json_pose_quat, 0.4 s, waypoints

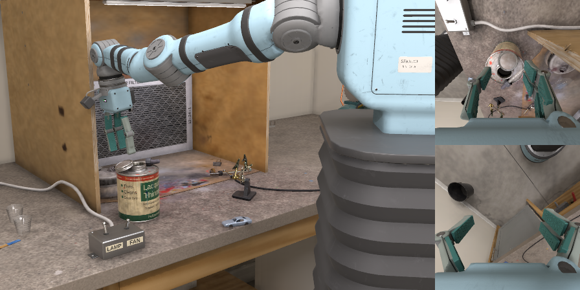R 522 -387 1126, 0 0 -100, 0 100 0, 120. L 333 622 1051, 5 -12 -99, 73 69 -5, 64. Camera -885 245 1353, 97 11 -23, 11 -99 0
{"right": {"position": [0.522, -0.387, 1.126], "rotation": [0.000, 0.000, -1.000, 0.000], "gripper": 0.120}, "left": {"position": [0.333, 0.622, 1.051], "rotation": [0.046, 0.393, 0.917, -0.047], "gripper": 0.064}}

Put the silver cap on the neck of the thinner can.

{"right": {"position": [0.521, -0.387, 1.126]}, "left": {"position": [0.331, 0.623, 1.015], "rotation": [0.046, 0.390, 0.919, -0.041], "gripper": 0.061}}
